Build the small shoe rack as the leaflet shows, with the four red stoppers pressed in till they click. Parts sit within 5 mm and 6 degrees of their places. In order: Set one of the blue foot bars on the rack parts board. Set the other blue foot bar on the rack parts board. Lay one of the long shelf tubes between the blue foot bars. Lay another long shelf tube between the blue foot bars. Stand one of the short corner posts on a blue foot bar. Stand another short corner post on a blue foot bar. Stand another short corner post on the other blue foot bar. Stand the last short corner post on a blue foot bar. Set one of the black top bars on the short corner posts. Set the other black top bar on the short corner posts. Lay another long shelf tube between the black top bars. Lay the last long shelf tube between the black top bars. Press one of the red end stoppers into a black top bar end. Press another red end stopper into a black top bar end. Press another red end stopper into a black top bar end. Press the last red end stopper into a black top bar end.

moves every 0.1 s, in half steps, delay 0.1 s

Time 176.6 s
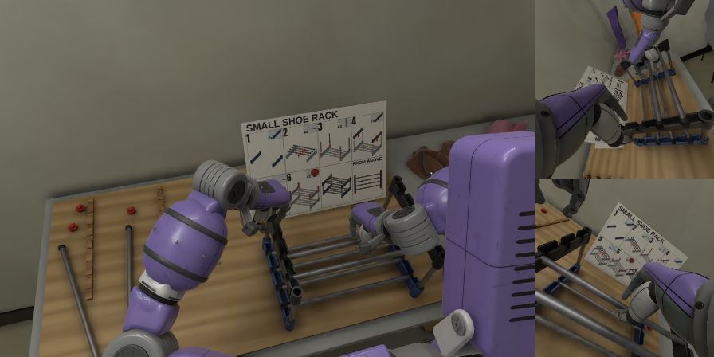C550 R556689366499600500475500597011t515528624i515566626m506542571r490540566e629638378 L506674365500600500423500436012t515472624i515434626m507457574r490460566e457656292

R544446530500488500500m500501502e576478485 L443532495505450502500
R561446544502482499500 L440534494506444499500
R577456556502478499500 L435536495506442499500
R588470563499478498500m500501501 L434536493506442499500
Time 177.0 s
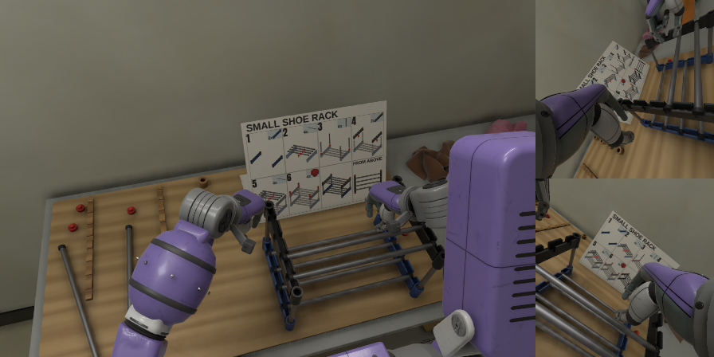C550 R566678373499600500465499594012t515528624i515566626m506543573r490540566e644635375 L493681364499600504453503412012t515472624i515434626m507457574r490460566e456656278

R594484567499478498500 L435536495506442499500
R597494568500476500500 L433536494508442498500
R597508568500476500500e604538436 L433538494508440498500
R593518565502476499500 L434536493507442496500
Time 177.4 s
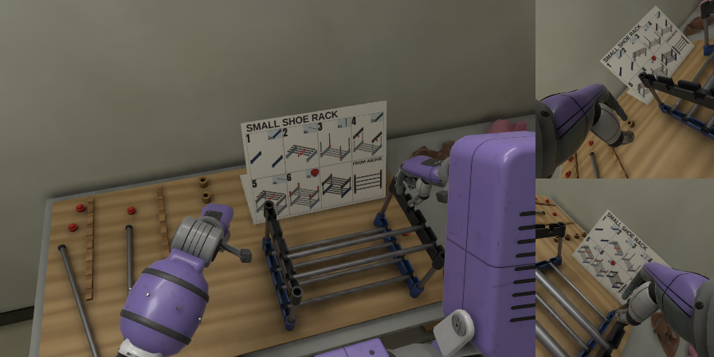C550 R586675388499600500450500586012t515528624i515566626m507544574r490540566e670642365 L479689363498600508494508401012t515472624i515434626m507457574r490460566e456655266

R584526561502478499500 L435536495507442496500
R570530553501482497500 L435536495507442496500
R550526536499486498500 L434536496507442496500
R533518523500492500500 L433538494506440494500
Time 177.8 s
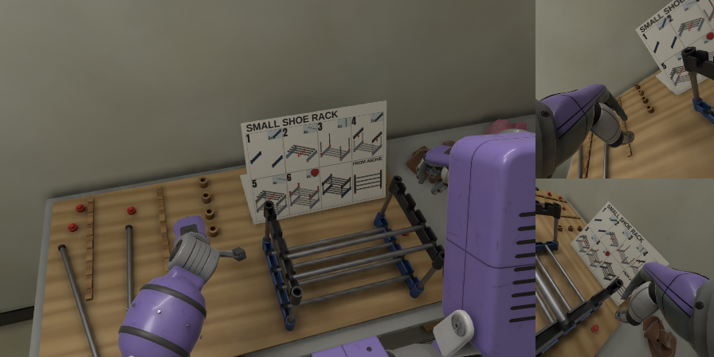C550 R603681400501600500438500578012t515528624i515566626m507544574r490540566e685649354 L465697362497599512536512407012t515472624i515434626m507457574r490460566e457655260

R515510510 L433538494508440493500
L433538494508440493500
L434538496508442493500
L434538496507442492500
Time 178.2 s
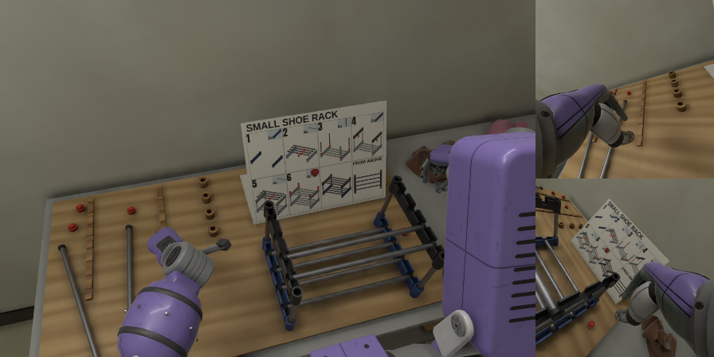C550 R606683402500600500436500577012t515528624i515566626m507544574r490540566e687651351 L451705361496599516572514432012t515472624i515434626m507457574r490460566e457656261

L433538494509440491500
L434538493509442491500
L435536495509442491500
L434536496509442491500e496514539
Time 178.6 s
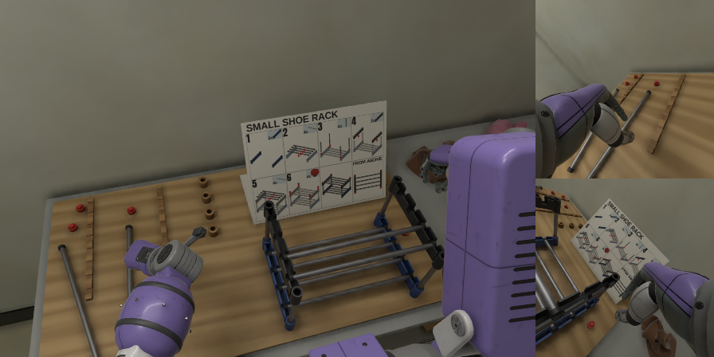C550 R606683402500600500436500577012t515528624i515566626m507544574r490540566e687651351 L437712360496598520594511468012t515472624i515434626m507457574r490460566e457659266

L434538496508442489500
L436536496508446489500
L449540494507454492500
L459538495506464494500
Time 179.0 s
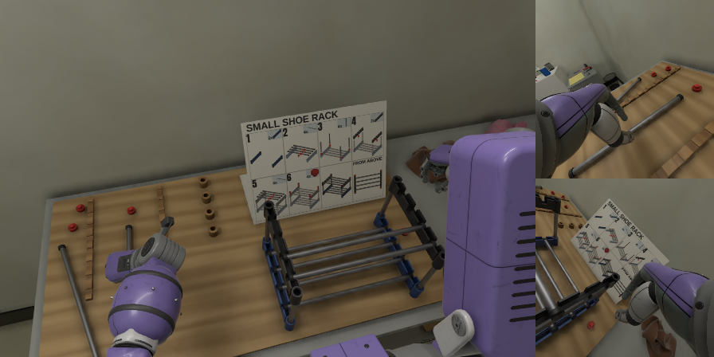C550 R606683402500600500436500577012t515528624i515566626m507544574r490540566e687651351 L423720359495597524600503509012t515472624i515434626m507457574r490460566e456663274

L476530497503478496500
L490520499
L498510501500498500500
hold
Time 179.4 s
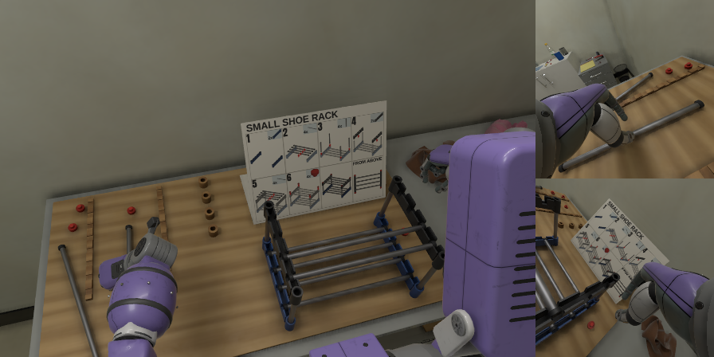C550 R606683402500600500436500577012t515528624i515566626m507544574r490540566e687651351 L418726358494597525597500523012t515472624i515434626m507457574r490460566e456666278

L500500500
hold
L500502500
L500508500
L500516500
L500528500
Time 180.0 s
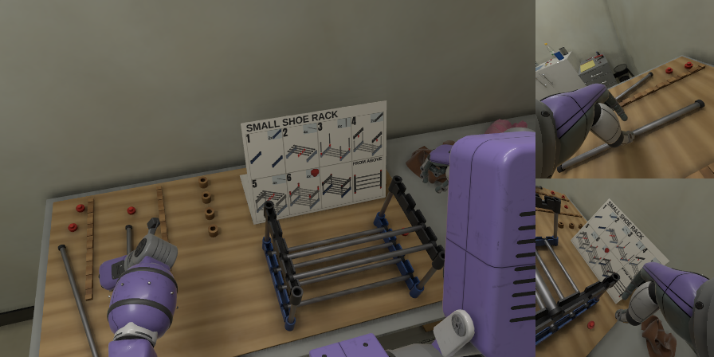C550 R606683402500600500436500577012t515528624i515566626m507544574r490540566e687651351 L418727358494597525597500523012t515472624i515434626m507457574r490460566e456666279

L500536500
L500536500
L500530500500498500500
L500524500
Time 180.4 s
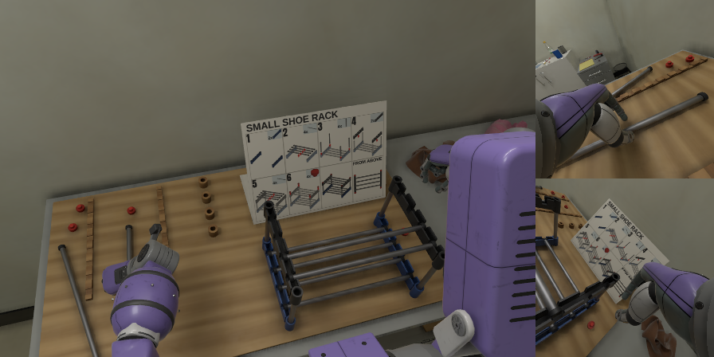C550 R606683402500600500436500577012t515528624i515566626m507544574r490540566e687651351 L418734358494597525597500523012t515472624i515434626m507457574r490460566e457668280

L500514500
L500506500
hold
hold
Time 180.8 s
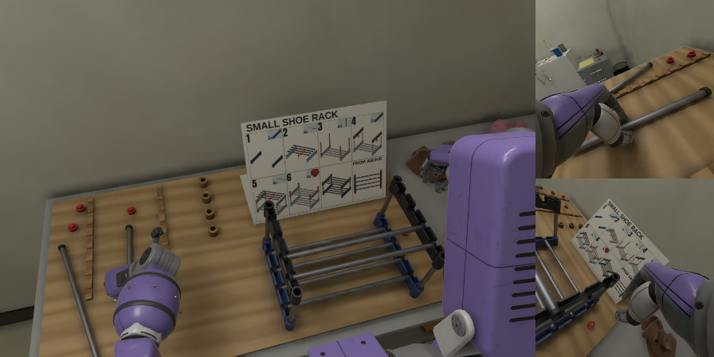C550 R606683402500600500436500577012t515528624i515566626m507544574r490540566e687651351 L418737358494597525597500524012t515472624i515434626m507457574r490460566e457669281

hold
Lt500495500i500505500
hold
Lt500495500i500506500
Lt500496500i500506500
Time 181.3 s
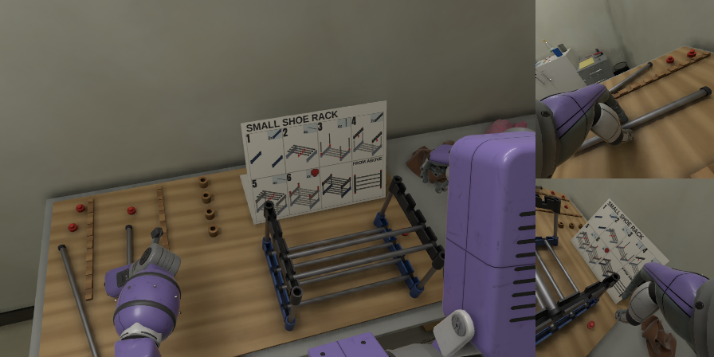C550 R606683402500600500436500577012t515528624i515566626m507544574r490540566e687651351 L418737358494597525597500524006t515468624i515438626m507457574r490460566e457670281

Lt500496500i501506500
Lt500496500
Lt501496499i501506498
Lt501490496i502512495m500500497r500500498
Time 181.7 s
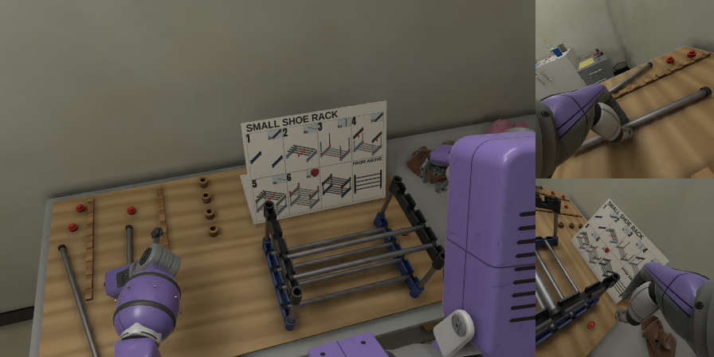C550 R606683401500600500436500577012t515528624i515566626m507544574r490540566e687651351 L418737358494597525597500524002t515466625i516441626m507457574r490460566e457670281

Lt502484494i503517493r500500497
Lt502483494m500500497r500500497
L500496500t502482494m500500497r500500497
L500492500i502516494m500500497r500500497
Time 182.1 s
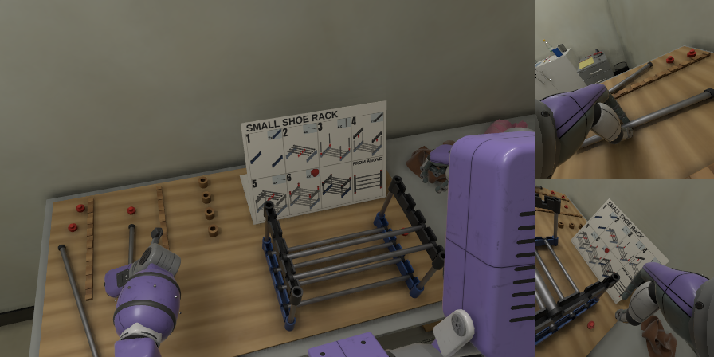C550 R606683402500600500436500577012t515528624i515566626m507544574r490540566e687651351 L418737358494597525597500524001t515465624i517443625m507456571r490460562e457670281

L504478500500502500500t502483494m500500497
L513462502500506500500m500500497r500499497
L528444505498512501500
L547428506496518500500m500500497r500499497
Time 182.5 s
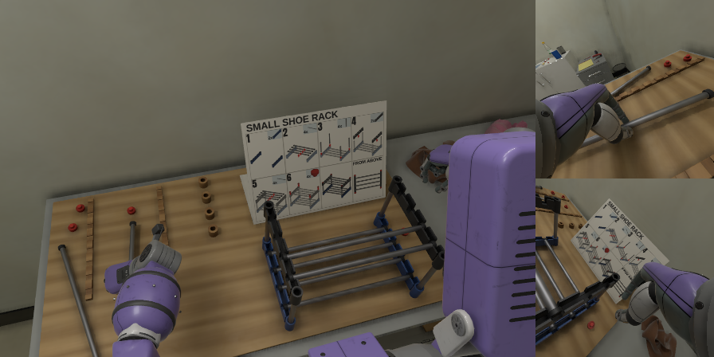C550 R606683402500600500436500577012t515528624i515566626m507544574r490540566e687651351 L420731359494597525598501521000t515465624i516443626m507456567r490459559e457668279

L565416510496526500500
L576410513496530500500m500500497r500499498
L582408512496532500500
L585406513496534500500
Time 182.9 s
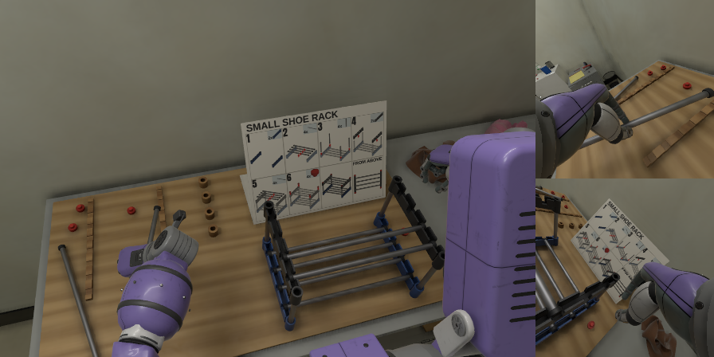C550 R606683401500600500436500577012t515528624i515566626m507544574r490540566e687651351 L434714361498597523600502502000t515465624i516443626m507456564r490458556e456663275

L583408513496534500500m500499499r500499500e497478499
L583408513495534498500
L586408514495536498500
L588414518496534497500
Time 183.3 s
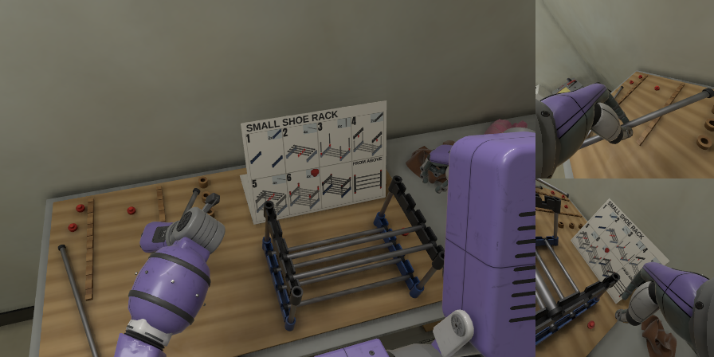C550 R606683401500600500436500577012t515528624i515566626m507544574r490540566e687651351 L452694363503598520597502477001t515465624i516443626m507455563r490457556e456659275

L588428527496534497500
L592448538497534499500
R501500502 L598468553499536498500e509496575
L601488563498534497500e514494579
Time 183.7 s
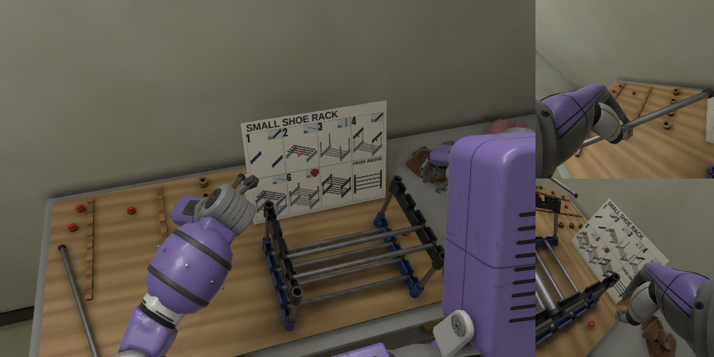C550 R606683401500600500436500577012t515528624i515566626m507544574r490540566e687651351 L471680370507598517589501454001t515465624i516443626m507455563r490457556e456657284

L604498568498534497500
L605500570501534497500
L602502560501532497500
R499500498500498500500 L604500543501532497500
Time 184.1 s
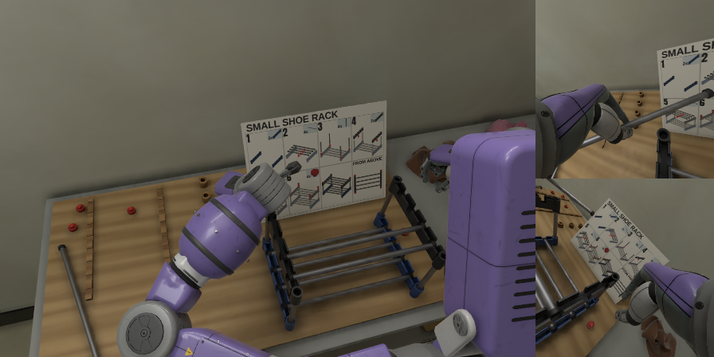C550 R606683402500600500436500577012t515528624i515566626m507544574r490540566e687650351 L494680384513598513574499433001t515465624i516443626m507455563r490457556e461657302

L610500521503534496500e526500554
R500500500500500500500 L615500498503534496500e522496543
L617498481503532496500
L617498472503532496500
